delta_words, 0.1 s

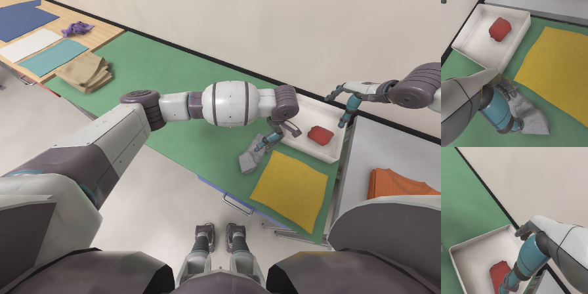R 482 489 423, 0 100 0, -1 0 100, 119, tips 21 -14 152, 30 128 154, 6 130 155. L 194 610 312, -45 85 -28, -72 -53 -45, 59, tips 21 -19 154, 30 -98 155, 5 -98 155. Base. Head 0 63. Camera 1514, 0 89 45, 100 0 0

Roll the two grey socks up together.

R right 0 tipaway 0t500501500i500500500m500500500 L left 2 up 6 near 1 tipaway 4 tipright 8 open 6t500503500i500497500m500497500 B500500500
